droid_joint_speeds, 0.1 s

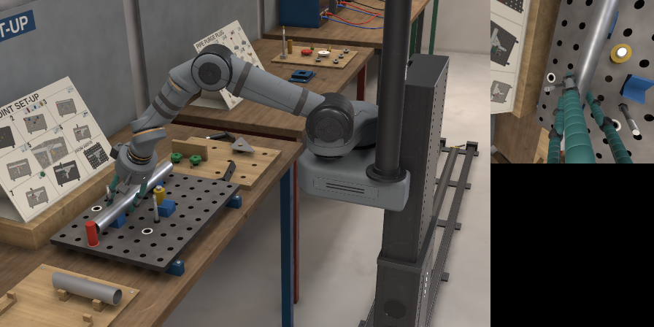R joints -84 69 58 83 -63 23 93, 646 216 76, 50 -17 -85, -50 -86 -12, 56. Torso joints 860. Base. Camera -300 1414 917, 38 -81 -45, -91 -41 -4

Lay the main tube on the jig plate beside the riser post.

[0.00, 0.00, 0.00, 0.00, 0.00, 0.00, 0.00, 0.65, 0.000, 0.000, 0.000, 0.00]
